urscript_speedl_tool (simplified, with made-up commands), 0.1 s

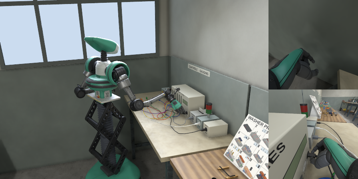R 399 792 1797, 59 81 4, 11 -2 -99, 4, tips 12 35 123, 16 62 126, 7 45 62, -10 43 56, -22 41 51. L -273 750 2387, 38 81 46, 79 -2 -62, 13, tips 15 -27 125, 15 -66 125, 6 -43 74, -10 -40 66, -22 -39 60. Base. Camera 850, -1 30 95, 100 5 0

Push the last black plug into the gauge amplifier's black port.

right: speedl(in_tool([-0.014, 0.012, -0.054, 0.00, 0.00, 0.00]), a=5)
right: rq_move(227)
right: set_thumb([0.005, -0.058, 0.008])
right: set_index([-0.006, 0.040, -0.002])
right: set_middle([0.000, -0.011, 0.040])
right: set_ring([0.005, 0.004, 0.025])
right: set_little([-0.004, 0.000, 0.020])
left: speedl(in_tool([0.000, 0.000, 0.000, 0.00, 0.00, 0.00]), a=5)
left: rq_move(221)
left: set_thumb([0.000, 0.000, 0.000])
left: set_index([0.000, 0.000, 0.000])
left: set_middle([0.000, 0.000, 0.000])
left: set_ring([0.000, 0.000, 0.000])
left: set_little([0.000, 0.000, 0.000])
set_base([0.000, 0.000, 0.00])
